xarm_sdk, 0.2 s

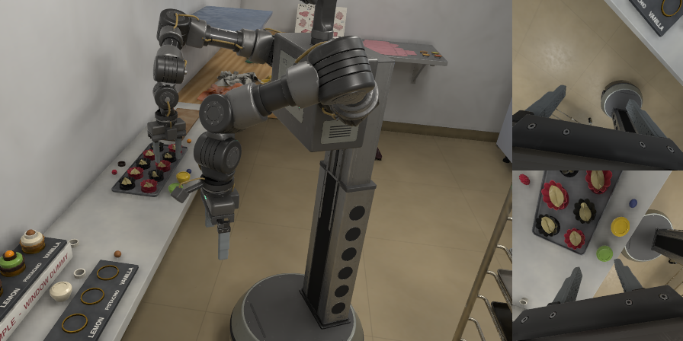R 503 -89 986, 0 0 -100, -97 -22 0, 59. L 474 442 1045, 0 0 -100, 0 -100 0, 110. Base. Camera 673 1217 1644, -30 -83 -47, -95 31 6
right.set_servo_cartesian([502.5, -89.1, 986.1, -179.8, 0.2, -77.1])
right.set_gripper_position(459)
left.set_servo_cartesian([473.7, 441.7, 1045.2, 180.0, 0.0, 0.0])
left.set_gripper_position(850)
base.move(0.0, 0.0, 0.0)

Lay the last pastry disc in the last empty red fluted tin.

right.set_servo_cartesian([482.5, -79.3, 1001.9, -180.3, 0.2, -76.1])
right.set_gripper_position(768)
left.set_servo_cartesian([473.7, 441.5, 1045.5, 180.0, 0.0, 0.0])
